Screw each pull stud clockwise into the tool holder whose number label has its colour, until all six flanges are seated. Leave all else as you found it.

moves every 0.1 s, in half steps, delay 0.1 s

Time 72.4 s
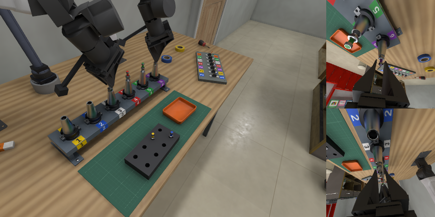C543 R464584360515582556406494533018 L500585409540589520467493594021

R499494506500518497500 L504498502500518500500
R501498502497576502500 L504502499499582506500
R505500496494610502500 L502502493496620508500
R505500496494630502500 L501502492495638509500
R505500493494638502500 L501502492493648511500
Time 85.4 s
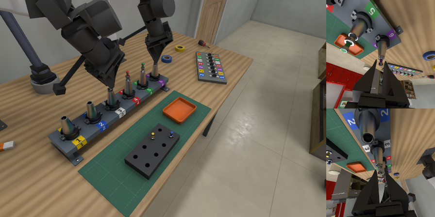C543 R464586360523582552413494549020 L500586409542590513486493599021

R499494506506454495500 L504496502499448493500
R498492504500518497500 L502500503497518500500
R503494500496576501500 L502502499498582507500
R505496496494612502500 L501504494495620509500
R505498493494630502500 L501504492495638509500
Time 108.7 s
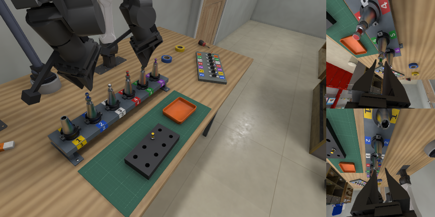C543 R452577345509586550403495525023 L490583394542588521465494593023

R499538496497486502500
R500530497500488500500
R500520500502492499500
hold
R501506502502498499500
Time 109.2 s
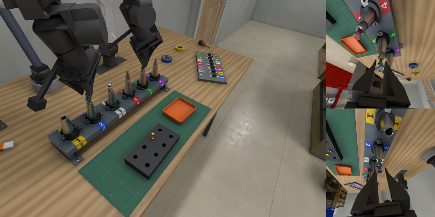C543 R451582344505588548402496518023 L490583394542588521465494593023

hold
hold
R501502502498528501476 L499502498498530501477
R502504503496562501500 L496504495499562506500
R503504500492600503500 L498504494499600508500
R503504498492626503500 L497504492499626511500
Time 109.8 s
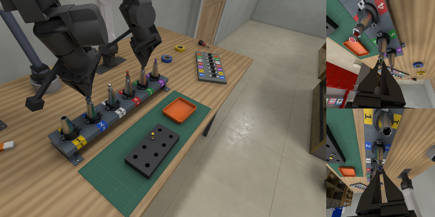C543 R452583344511588546405495531009 L490583394544589515479493598010

R503504498494638505500 L494504492497642512500
R503504495494646505500 L494504492497648512500
R503506495492648506500 L494500492497650512500
R501508494491650507500 L492498493497652512500
R501506494492650506500 L492498496494652512500
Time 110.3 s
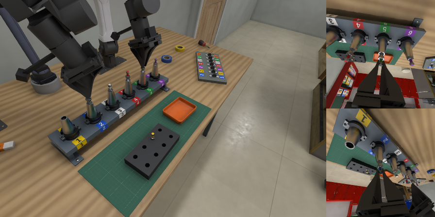C543 R453584343538591514475495597009 L489585392530593476571495570010

R501506494492650506500 L493496498494650512500
R499506496492648506500 L493496501497648512500
R498504497492632506511 L494496502497632512511
R499502496498558501500 L494496502498558504500
R502498499503474498500 L497498500499472498500
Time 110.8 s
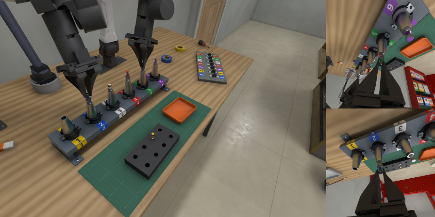C543 R452584342525592471574501567020 L488584392485593466595504468014

R502496503505404493500 L500498497499404493500
R502494503507370492500 L503500498498370488500
R503492500507356489500 L503498498497356487500
R503490500506352488500 L506496498497352487500
R501494502507350489500 L507494499497350487500
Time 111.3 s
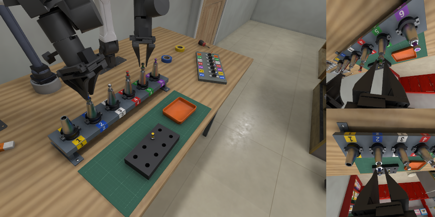C543 R452584342537593493527497596020 L488585392510593465597499524021

R500498503508352491500 L507494502500350487500
R501498504508354491500 L505494503499352486500
R499498506509356493500 L505494503499356486500
R504498505509364493500 L507494499499364486500
R504500505509386493480 L506494501500384487480
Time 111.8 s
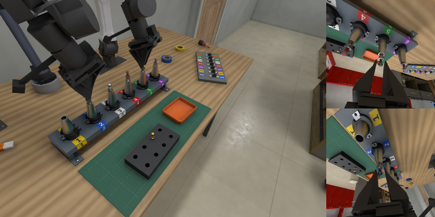C543 R451584343525590535426494567020 L489584393542591497522493597021

R501498504506448495500 L504498502501446494500
R501496504500518497500 L502500503498518501500
R500496503497582502500 L500504497498582507500
R503498498494622502500 L498504494497620510500
R503498498494640502500 L497504492497640510500
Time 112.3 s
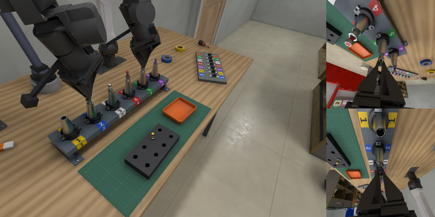C543 R452584344520590540416494554009 L490584393544590504504493600010

R505498496494646502500 L497502492496646511500
R503500495492648503500 L495500491496650511500
R503502495491650505500 L494500492497652512500
R502500493492650503500 L493498495496652511500
R501500494491650505500 L495498497494652512500
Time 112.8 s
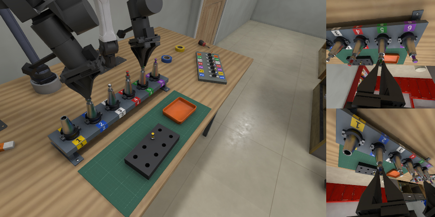C543 R452585343539592500508497600009 L489585392517593468590498543010

R498500494491648505500 L493498498496650514500
R498498494490632503511 L493496501496632511511
R498496494497558500500 L494498499497558505500
R502494496502474496500 L496500495499474498500
R503494500505404493500 L502502493499404493500
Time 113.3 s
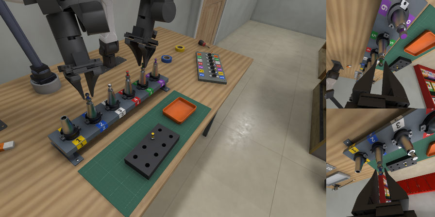C543 R452585341522592469580501560020 L487585393482593467592504460021

R502494503507370492500 L505502496498370488500
R503492500507354489500 L503498498497354487500
R504492502506352488500 L504494499497352487500
R502494503507350489500 L507494499497350487500
R501498504508350491500 L507494502500350487500
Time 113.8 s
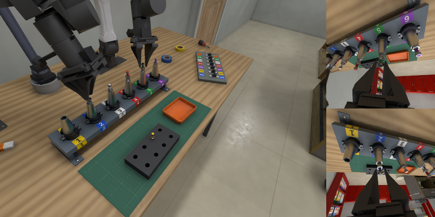C543 R452584342539592502506496600020 L489585392519593468589497545021

R501498504510352490500 L507492502499352486500
R499498506509356493500 L507492502499354486500
R504496505509366493500 L507492499499364486500
R504496505509386493480 L506494501500384487479
R502496503505448493500 L504498502499448493500
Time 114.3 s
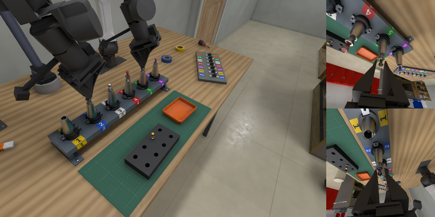C543 R451584343518590541414493551020 L490584393544590505502493600021

R498494504500518497500 L502500503498518501500
R500496503497582502500 L502502499499582506500
R502498499494620502500 L498504497497620510500
R503498498494640502500 L499502498497638510500
R503498498494646502500 L498500491495646509500
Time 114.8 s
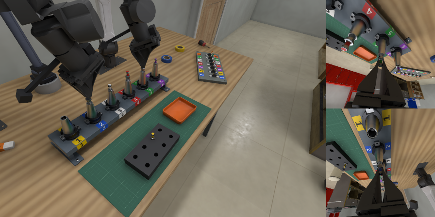C543 R452584344523590537422494562009 L490584393543591500515493599010

R503500495492648503500 L498498491495648509500
R503502495494650505500 L498496491496650511500
R501502494492650503500 L497496492493650511500
R501500494491650505500 L495494494493650511500
R499500493491648505500 L495494497494650512500
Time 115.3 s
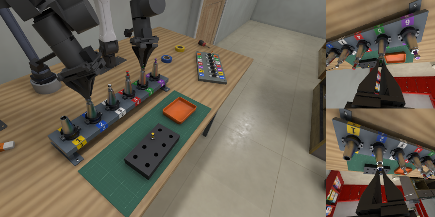C543 R452585342539592495519497598009 L489585393513593466595499532010

R498500494491638505500 L494494499494640512500
R499500496491596502500 L494494499495596509500
R500500497493552501500 L496496498495550507500
hold
hold
